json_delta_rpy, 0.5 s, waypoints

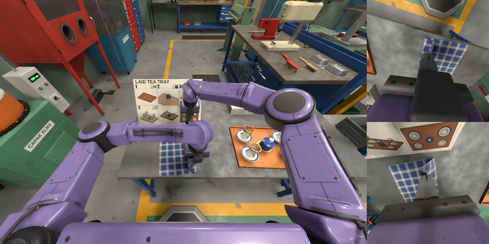R 593 -28 940, 7 3 -100, 9 -100 -2, 3. L 348 -50 938, 1 0 -100, -8 100 0, 2. Base. Head 0 50. Camera 127 0 1463, 64 0 -77, 0 -100 0

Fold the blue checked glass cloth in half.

{"right": {"position": {"x": -6.0, "y": 61.9, "z": -39.5}, "rotation": {"roll": 0.8, "pitch": -1.7, "yaw": -0.1}, "grip": 0.06}, "left": {"position": {"x": -5.3, "y": 61.9, "z": -39.1}, "rotation": {"roll": 0.0, "pitch": 0.1, "yaw": 0.0}, "grip": 0.00}, "base": {"forward": -0.1, "left": 0.0, "turn_left": 0.0}}
